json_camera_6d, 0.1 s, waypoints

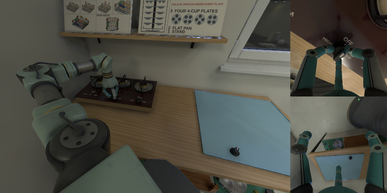R 453 275 67, 0 77 64, -64 -50 59, 142, tips 0 -82 147, 71 41 147, -71 41 147. L -220 -6 729, 0 76 64, 49 -56 67, 31, tips 0 25 145, 19 -10 145, -21 -12 145. Base. Head 50 40. Camera 557, 0 -76 -65
{"right": {"position": [0.453, 0.275, 0.067], "rotation": [-0.772, 0.409, -0.487, -0.636, -0.497, 0.590], "gripper": 0.142, "thumb": [0.000, -0.082, 0.147], "index": [0.071, 0.041, 0.147], "middle": [-0.071, 0.041, 0.147]}, "left": {"position": [-0.220, -0.006, 0.729], "rotation": [-0.871, -0.316, 0.377, 0.491, -0.562, 0.666], "gripper": 0.031, "thumb": [0.000, 0.025, 0.145], "index": [0.019, -0.010, 0.145], "middle": [-0.021, -0.012, 0.145]}, "base": [0.000, 0.000, 0.000], "head": [0.881, 0.700]}

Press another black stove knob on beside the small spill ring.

{"right": {"position": [0.453, 0.276, 0.067], "rotation": [-0.771, 0.410, -0.487, -0.636, -0.497, 0.590], "gripper": 0.142, "thumb": [0.000, -0.082, 0.147], "index": [0.071, 0.041, 0.147], "middle": [-0.071, 0.041, 0.147]}, "left": {"position": [-0.220, -0.001, 0.733], "rotation": [-0.871, -0.315, 0.377, 0.492, -0.562, 0.665], "gripper": 0.017, "thumb": [-0.001, 0.009, 0.138], "index": [0.002, -0.001, 0.136], "middle": [-0.002, 0.001, 0.134]}, "base": [0.000, 0.000, 0.000], "head": [0.878, 0.700]}
